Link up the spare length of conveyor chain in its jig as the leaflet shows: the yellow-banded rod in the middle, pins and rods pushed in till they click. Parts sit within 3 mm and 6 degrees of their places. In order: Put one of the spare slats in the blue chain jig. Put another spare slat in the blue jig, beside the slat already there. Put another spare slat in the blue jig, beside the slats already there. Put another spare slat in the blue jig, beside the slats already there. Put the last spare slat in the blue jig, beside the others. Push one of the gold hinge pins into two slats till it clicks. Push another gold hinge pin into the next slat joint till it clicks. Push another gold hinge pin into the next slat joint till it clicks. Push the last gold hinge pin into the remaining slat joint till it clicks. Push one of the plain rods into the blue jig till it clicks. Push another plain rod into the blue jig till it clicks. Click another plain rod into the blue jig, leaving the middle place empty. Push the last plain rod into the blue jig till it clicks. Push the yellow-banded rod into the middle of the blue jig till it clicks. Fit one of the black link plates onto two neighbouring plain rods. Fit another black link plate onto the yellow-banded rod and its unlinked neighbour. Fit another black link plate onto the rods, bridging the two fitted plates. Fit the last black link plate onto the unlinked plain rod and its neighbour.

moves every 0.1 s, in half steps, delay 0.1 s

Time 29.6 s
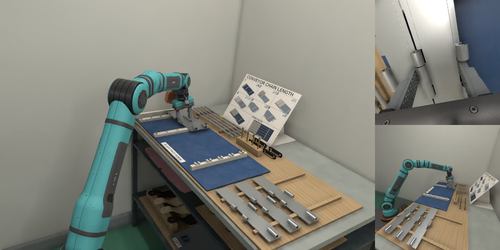C524 R506667644513599508414515452059

hold
hold
hold
R498496496500500500513
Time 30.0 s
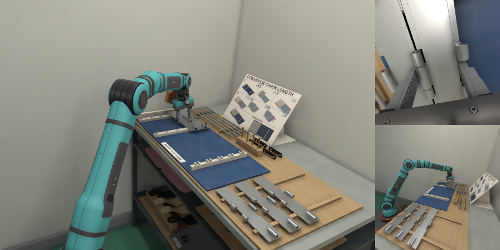C524 R506667644512599508414515451059

hold
hold
hold
R500498500
hold
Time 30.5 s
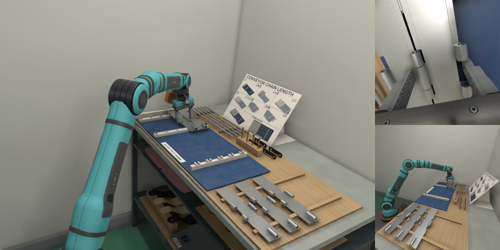C524 R506667643512599508414514451072

hold
hold
R499468497
R500438496
R506402485
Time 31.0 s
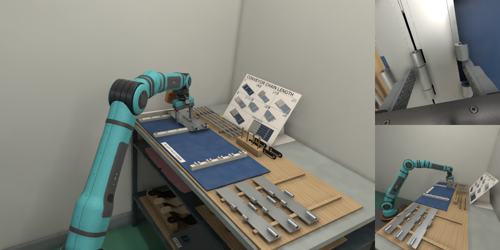C524 R506665644512599508414514451072

R514386467
R535394435
R554414402500500500506
R573444371
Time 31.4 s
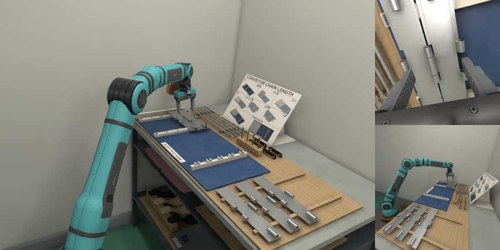C524 R509649638512599508414515451072

R582470353
R587488345
R588496343
R586498342
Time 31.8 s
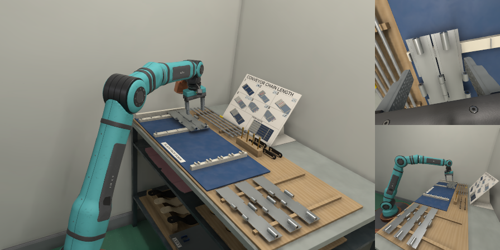C524 R523644615512599508414515451078

R586498342
R587496340
R589496341
R589498341
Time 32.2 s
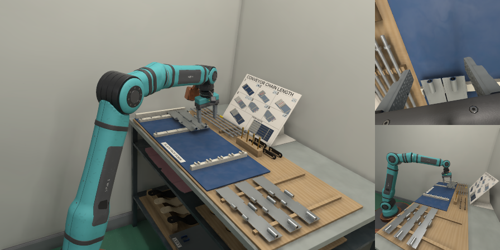C524 R537644591512599508414515451078

R588498343
R588498343
R589498341
R589496341
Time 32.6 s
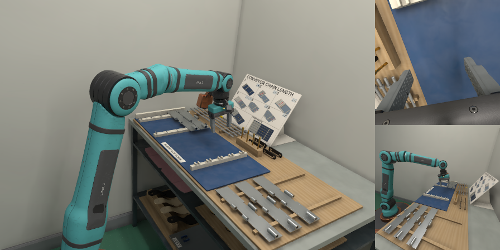C524 R551645566512599508414515451078

R589498341
R589498341
R589498341
R589498341
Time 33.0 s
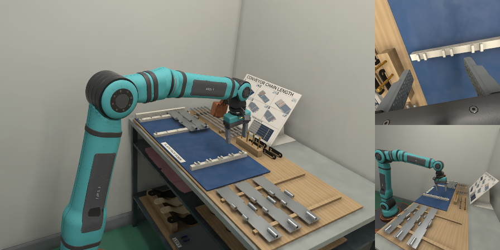C524 R565645541512599509414515451078

R589498341
R589498341
R589498341
R589498341497500498500
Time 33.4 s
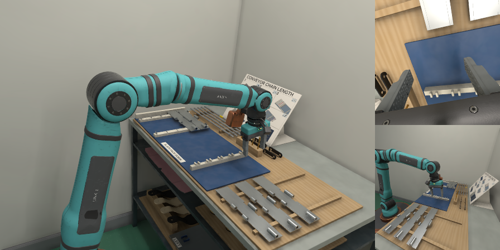C524 R580645516512599509414515451078

R588500343
R585514348
R577530362
R557562397
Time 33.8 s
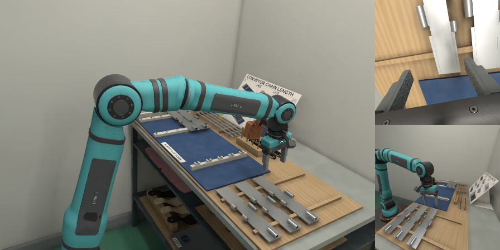C524 R593646491512599508414515451078

R536582433
R518572469
hold
R502512497
